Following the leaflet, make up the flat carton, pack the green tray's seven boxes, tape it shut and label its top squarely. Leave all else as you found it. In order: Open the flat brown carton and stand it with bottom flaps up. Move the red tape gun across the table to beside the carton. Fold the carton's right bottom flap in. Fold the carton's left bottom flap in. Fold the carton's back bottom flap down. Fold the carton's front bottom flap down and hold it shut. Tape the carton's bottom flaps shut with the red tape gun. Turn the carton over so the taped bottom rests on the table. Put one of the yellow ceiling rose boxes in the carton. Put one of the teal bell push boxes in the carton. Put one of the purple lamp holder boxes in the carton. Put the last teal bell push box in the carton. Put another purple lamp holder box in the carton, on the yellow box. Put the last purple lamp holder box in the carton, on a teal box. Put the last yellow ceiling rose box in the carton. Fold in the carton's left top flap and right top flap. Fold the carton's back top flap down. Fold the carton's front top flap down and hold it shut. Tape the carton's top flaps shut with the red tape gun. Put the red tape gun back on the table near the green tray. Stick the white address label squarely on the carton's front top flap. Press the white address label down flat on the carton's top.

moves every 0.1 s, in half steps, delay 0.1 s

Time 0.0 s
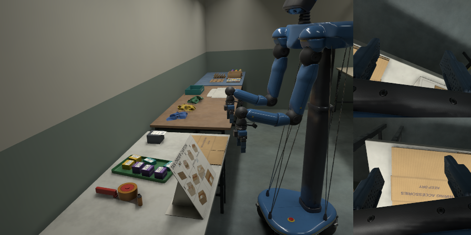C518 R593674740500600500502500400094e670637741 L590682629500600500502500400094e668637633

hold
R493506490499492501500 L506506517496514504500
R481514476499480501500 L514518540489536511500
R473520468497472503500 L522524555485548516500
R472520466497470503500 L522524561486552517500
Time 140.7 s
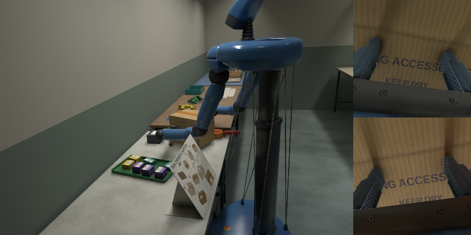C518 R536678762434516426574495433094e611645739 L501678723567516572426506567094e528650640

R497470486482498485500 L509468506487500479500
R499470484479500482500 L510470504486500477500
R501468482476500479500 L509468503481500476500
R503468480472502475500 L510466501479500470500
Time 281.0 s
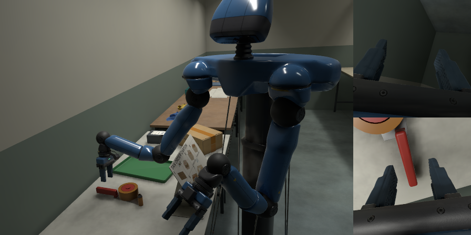C518 R391682569488598486465483408050e472652565 L491643415435565461562516423074e575665466

R469372503490506544500
R484370501492506542500
R499368499493504544500
R508366497493504544500
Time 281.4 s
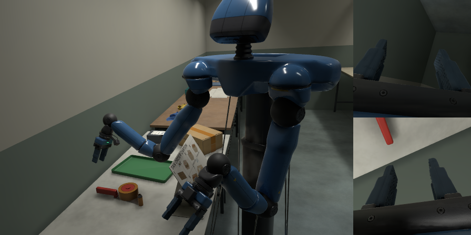C518 R385654570456588482470466411050e472653567 L491643415435565461562516423074e575665465

R516366499493504544500
R518366498495504542500
R520366497495502542500
R521366498495502542500
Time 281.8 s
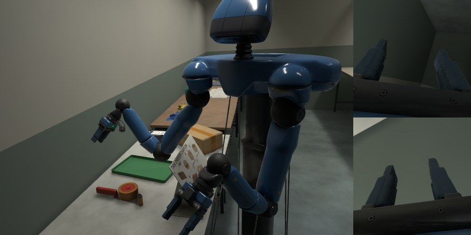C518 R389625569429568480481455413050e472652570 L491643415435565461562516423074e575665465

R524366498495502542500
R524368498495502542500
R524372498495502540500
R525378500496502538500
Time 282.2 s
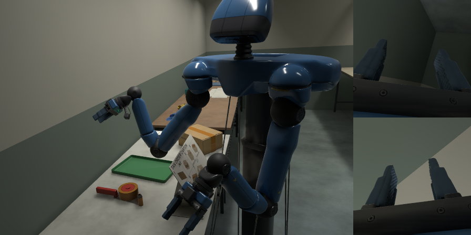C518 R394596569411542480495448415050e467647575 L491643415435565461562516423074e575665465

R525386500495502537500
R518424498496500527500
R507470499
hold
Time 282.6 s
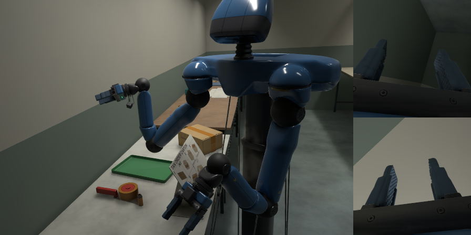C518 R399576569404520480506446416050e463643578 L491643415435565461562516423074e575665465

hold
hold
hold
R501498501 L500496500
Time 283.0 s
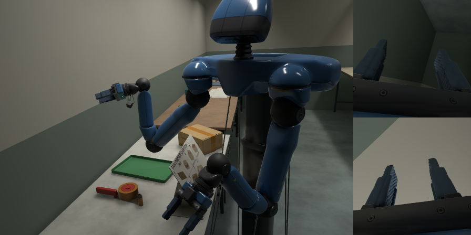C518 R399576569404520480506446416050e463643578 L491643415435565461562516423074e575665465

R501486501e499486501 L500486500e499488499
R500470500e500470500 L500470500e500470500
R500458500e499458499 L500458500e500458500
R501454501e497454500 L501454501e499456499
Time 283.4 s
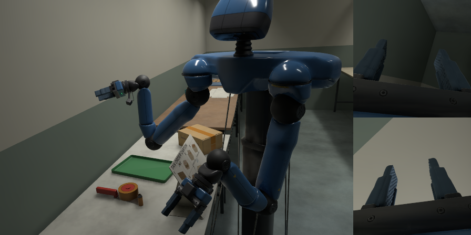C518 R399570569404520480506446416050e463637578 L491637415435565461562516423074e575659465

R501458501e500458500 L501458501e500458500
R500470500e506470497 L500470500e506466503
hold
hold
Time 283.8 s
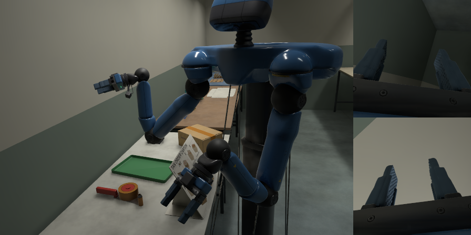C518 R399563569404520480506446416050e463631578 L491631415435565461562516423074e575652466

hold
hold
hold
hold
B498499495
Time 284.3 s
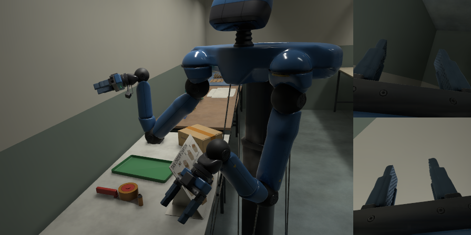C518 R399563569404520480506446416050e463631578 L491631415435565461562516423074e575652465

B495497486
L501498501 B491495476
R501498507 B487493468
B483492459
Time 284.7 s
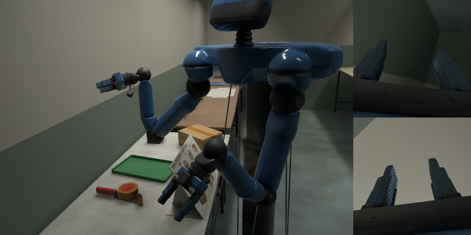C518 R402563580403520485502446416050e468631589 L486631422433565465558517420074e572652469

B480490451
B477489444
B475488438
B473488432
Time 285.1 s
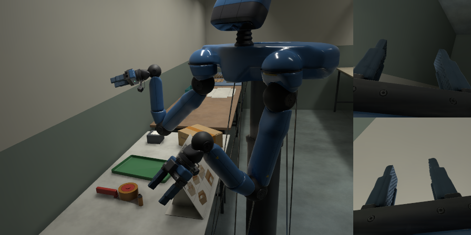C518 R415563616402520500489446417050e483631616 L474631447428565476545516412074e566652481

B471487427
B469486424
B468485421
B468485420
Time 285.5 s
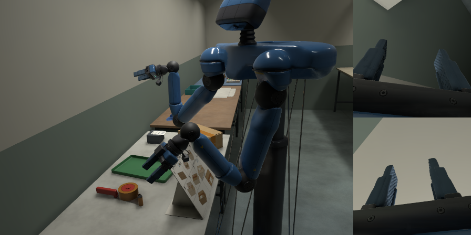C518 R444563663405520522470446421050e511631648 L463631485424565492524516404074e561652497

B468486420
B468486421
B469486423
B470486426
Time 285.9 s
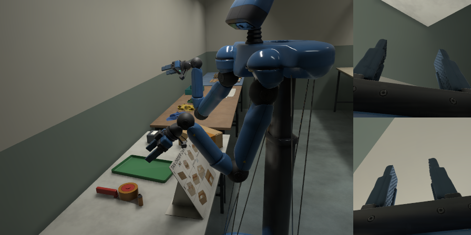C518 R487563705413520544452446431050e548631674 L462631527425565511500516401074e559652515

B472487430
B474488435
B476489441
B479490448
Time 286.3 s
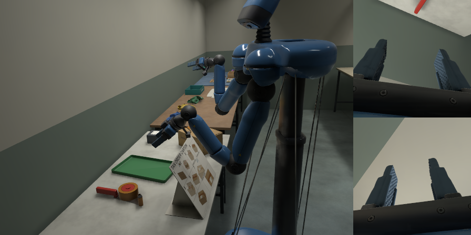C518 R531563731424520562439445443050e582631688 L470631563429565526479516404074e562652530

B483491456
B486493464
B490495473
B493497482
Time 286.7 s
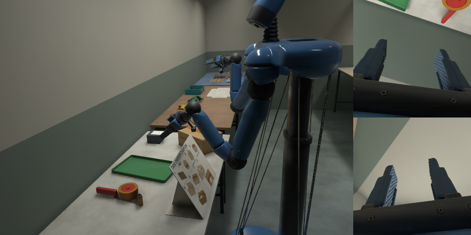C518 R560563743432520571432445451050e602631693 L478631584432565535467516407074e564652538

B497498491
B500498495
B504497491
B506495481
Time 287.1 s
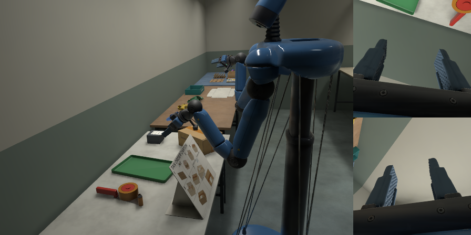C518 R566563744435520573431446453050e606631694 L479631588434565537464516408074e564652541

B508492471
B511489462
B513487454
B515485447
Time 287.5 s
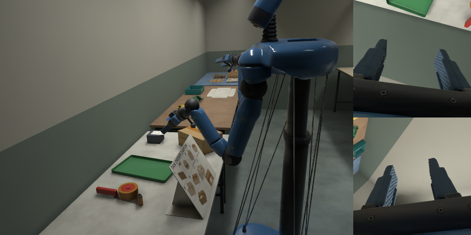C518 R580563754442520579426446460050e616631700 L478631606438565544455516412074e557652553

B517483440
R500500500 B519481434
B520479429
B520478426
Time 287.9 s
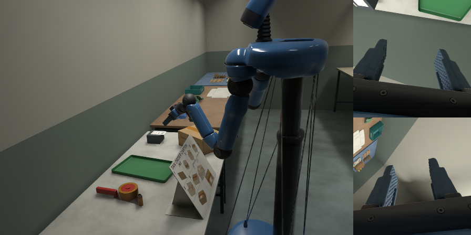C518 R609563768458520589420446474050e636631709 L482631643447565555440516422074e549652576

B521478422
B522477420
B522477420
B522477420
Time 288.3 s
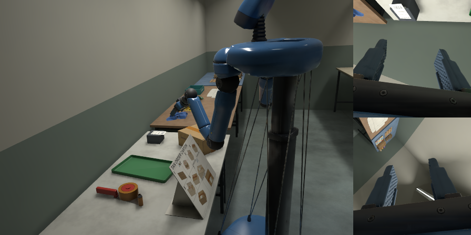C518 R650563778480520596416446494050e662631713 L496631686462565566423516439074e546652606

B521478422
B521478425
B520479429
B519481433
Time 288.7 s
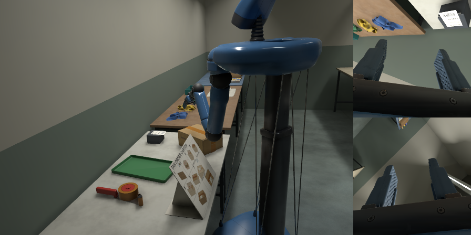C518 R692563777503520598417446514050e688631712 L520631725478565573410516458074e550652634

B517483439
B515485446
B513487453
B511489461
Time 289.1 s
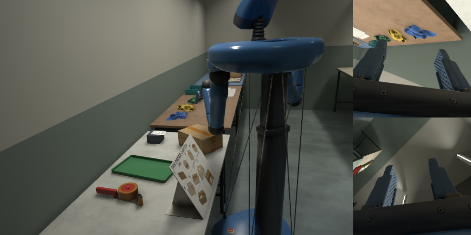C518 R723563770521520596421446529050e706631707 L545631750491565575404516475074e556652654

B509492469
B506494478
B503497488
hold
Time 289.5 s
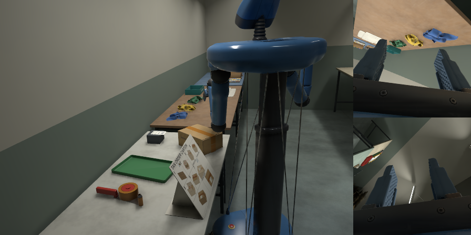C518 R737564765529520594424446535050e713631704 L558631759498565576403516484074e560652661

hold
hold
hold
hold
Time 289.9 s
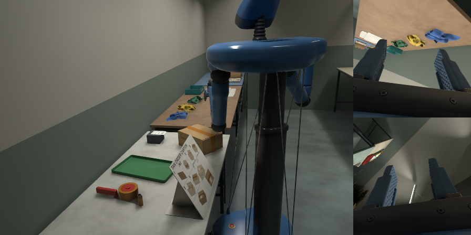C518 R736563764529520594424446535050e713631704 L557631759498565576403516484074e560652661

hold
hold
hold
hold
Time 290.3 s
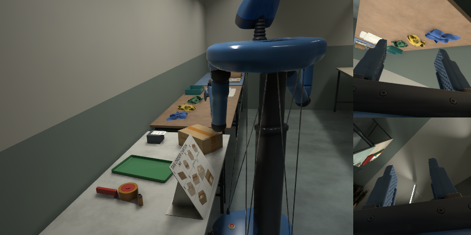C518 R737563765529520593424446535050e713631704 L558631759498565576403516484074e560652661

L451532502485498516500
L404562506469494531500
L387572506463494537500
L385572502462494536500
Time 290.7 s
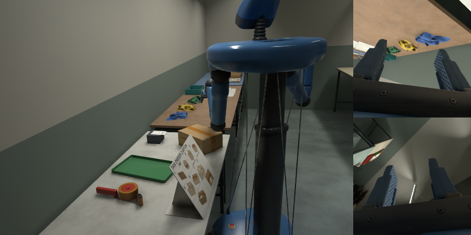C518 R737563764529520594424446535050e713631704 L545640760486574566402499480074e558651665

L384570501461494534500
L384566498459496536471
L384564495459498536500
L384562495458498534500
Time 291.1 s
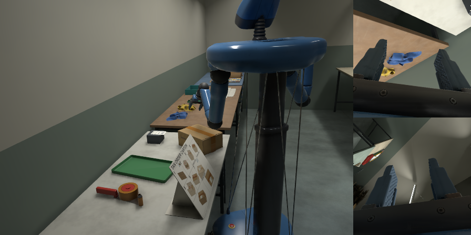C518 R737563765529520594424446535050e713631704 L519655761463583541407468482072e553649671

L383560494456498533500
L381558492456500533500
L383556491456502533500
L387552489456504533500
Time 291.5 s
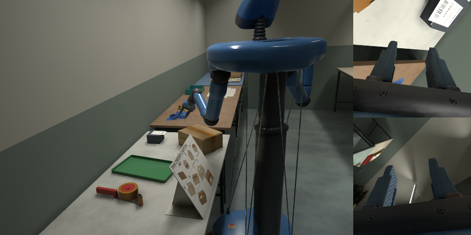C518 R737563765529520594424446535050e713631704 L494668759443581514418443497045e548644679

L392548489458504529500
L405540488463504526500
L445522493479504516500
L482506499
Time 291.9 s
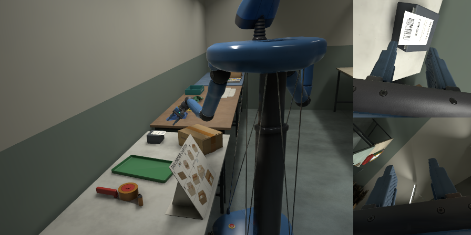C518 R736563765529520594424446535050e713631704 L472678757428569494431430518045e542639686

hold
hold
hold
hold
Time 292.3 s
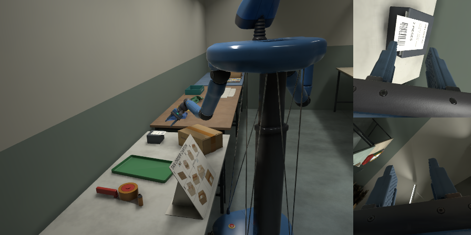C518 R737563764529520594424446535050e713631704 L471678757427568494432429519045e542639686

L500502500
L500502500
hold
hold
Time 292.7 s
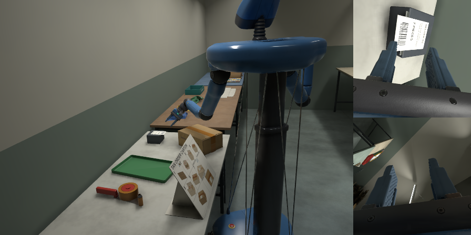C518 R736563765529520594424446535050e713631704 L471679757427569494432429519045e542639686

L492520500500500506500
L483542500501500510500
L480548500503500511500
L480544500504500510500
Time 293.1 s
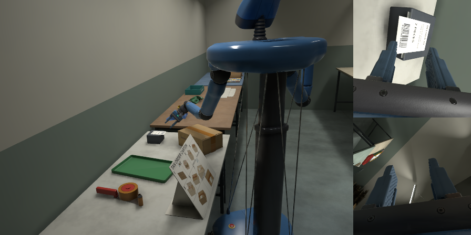C518 R737563764529520594424446535050e713631704 L469684757424565494435426518045e542639686

L482536499503500508500
L480526497
L480520497
L480516497
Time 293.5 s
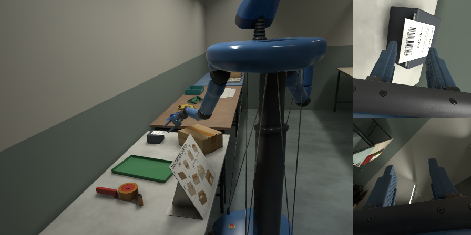C518 R737563765529520594424446535050e713631704 L464692757421561495439423517045e540637688

L480514500
L482514499
L489508497
hold
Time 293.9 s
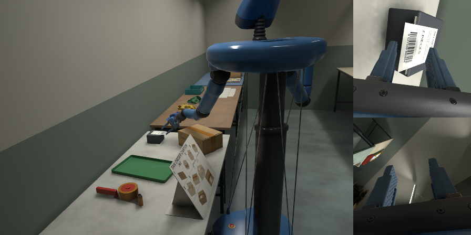C518 R737563765529520594424446535050e713631704 L460695757421561495439423517045e537635690

hold
L500500500501500501460
L500500500501500501460
L500500500500500500460
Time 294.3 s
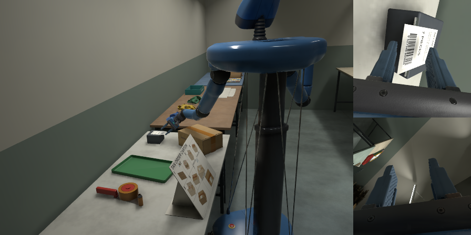C518 R737563765529520594424446535050e713631704 L460695757421561495439422516039e537635690

L500500500500500500461
L499498501
hold
hold
